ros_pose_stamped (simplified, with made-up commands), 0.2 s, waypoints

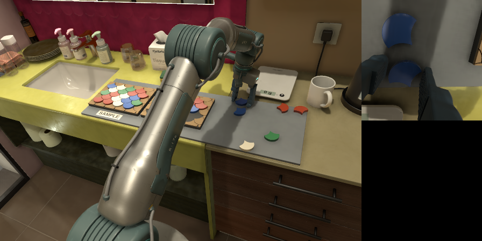R 742 -39 847, 3 16 -99, 20 97 16, 50. Base. Camera -76 -242 1500, 65 37 -67, 40 -91 -12
pose: {position: {x: 0.7418, y: -0.0390, z: 0.8471}, orientation: {x: 0.102, y: 0.991, z: 0.081, w: 0.008}}
gripper: {position: 0.0503}
base: {forward: 0.0000, left: 0.0000, turn_left: 0.000}

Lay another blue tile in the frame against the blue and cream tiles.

pose: {position: {x: 0.7418, y: -0.0390, z: 0.8463}, orientation: {x: 0.105, y: 0.991, z: 0.084, w: 0.012}}
gripper: {position: 0.0341}
base: {forward: 0.0009, left: 0.0001, turn_left: 0.000}
